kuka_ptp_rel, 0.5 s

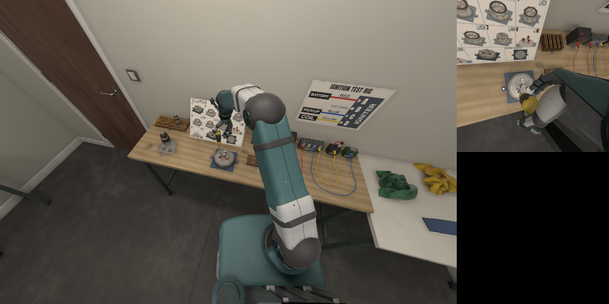R joints -20 45 78 56 83, 604 237 278, -28 53 -80, 37 -71 -60, 67, tips 15 6 124, 24 88 125, 6 87 125. Torso joints 833. Base. Head 1 54. Camera 13 174 925, 59 1 -81, 2 -100 0

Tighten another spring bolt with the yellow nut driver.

PTP_REL {A1 -1.09, A2 6.00, A3 -11.24, A4 4.85, A5 -55.93}
